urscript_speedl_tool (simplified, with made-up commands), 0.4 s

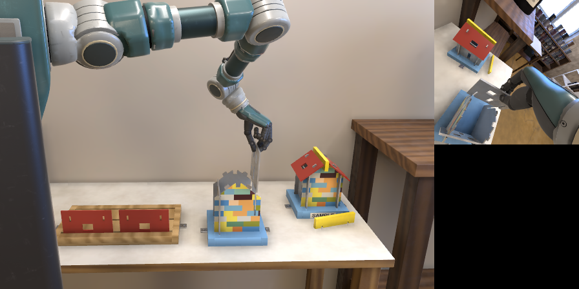R 125 388 1120, 1 100 -4, 100 -1 0, 0, tips 17 39 124, 26 51 126, 7 52 125, -10 41 57, -21 40 52. Base. Camera 673, 0 32 95, 100 -1 0

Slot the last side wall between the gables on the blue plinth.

speedl(in_tool([0.003, -0.001, 0.037, 0.00, 0.02, 0.00]), a=5)
rq_move(255)
set_thumb([0.000, 0.000, 0.000])
set_index([0.000, 0.000, 0.000])
set_middle([0.000, 0.000, 0.000])
set_ring([0.000, 0.000, 0.000])
set_little([0.000, 0.000, 0.000])
set_base([0.000, 0.000, 0.000])
